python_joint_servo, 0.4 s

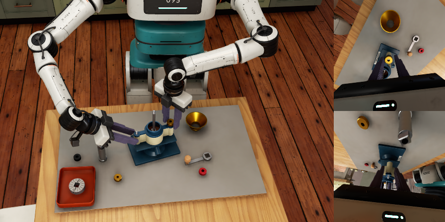R joints 64 46 -80 73 -54 74 -94, 469 -148 120, -22 72 -66, -95 -30 0, 36. L joints 91 11 -101 92 -89 79 -141, 426 -7 149, 0 0 -100, 67 74 0, 37. Torso joints 389. Base. Camera 1342 -95 1254, -66 5 -75, 4 100 3
right.servo_j([1.120, 0.799, -1.398, 1.274, -0.946, 1.283, -1.640])
right.gripper.move(0.036)
left.servo_j([1.591, 0.191, -1.768, 1.598, -1.555, 1.376, -2.469])
left.gripper.move(0.037)
torso.move(0.389)
base.move(0.000, 0.000, 0.000)

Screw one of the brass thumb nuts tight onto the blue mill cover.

right.servo_j([1.106, 0.776, -1.405, 1.284, -0.960, 1.253, -1.630])
right.gripper.move(0.000)
left.servo_j([1.628, 0.183, -1.795, 1.603, -1.521, 1.355, -1.583])
torso.move(0.384)
